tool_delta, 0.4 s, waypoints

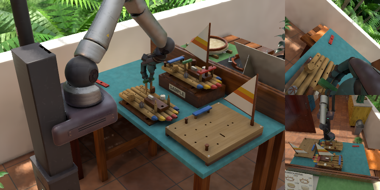R 6 812 1538, 0 100 -1, -62 1 79, 8, tips 16 35 124, 24 58 125, 7 58 125, -10 43 56, -22 42 51. Base. Camera 986, -1 50 86, 100 3 0

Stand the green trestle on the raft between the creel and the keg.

R493546543500500500492t501515495i499493497m499493496r500500500l500500500
